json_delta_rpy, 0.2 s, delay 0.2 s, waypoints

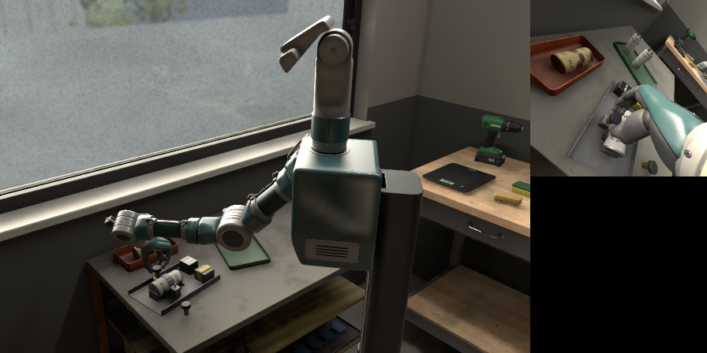R 575 -333 899, 0 -1 -100, -46 -89 1, 25, tips 16 26 124, 24 66 126, 6 67 125, -10 43 56, -22 42 51. Base. Camera 31 973 1800, 14 -91 -39, -99 -16 1

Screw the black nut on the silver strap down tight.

{"arm": {"position": {"x": -0.7, "y": 0.4, "z": 1.4}, "rotation": {"roll": 0.1, "pitch": 0.1, "yaw": 45.3}, "grip": 0.37, "thumb": {"thumb_x": -1.0, "thumb_y": -5.0, "thumb_z": 0.6}, "index": {"index_x": -1.0, "index_y": 6.8, "index_z": 0.1}, "middle": {"middle_x": 1.0, "middle_y": 5.7, "middle_z": 0.2}, "ring": {"ring_x": 0.1, "ring_y": -2.4, "ring_z": 6.0}, "little": {"little_x": 0.9, "little_y": -2.2, "little_z": 5.2}}, "base": {"forward": -0.1, "left": -0.2, "turn_left": 0.0}}
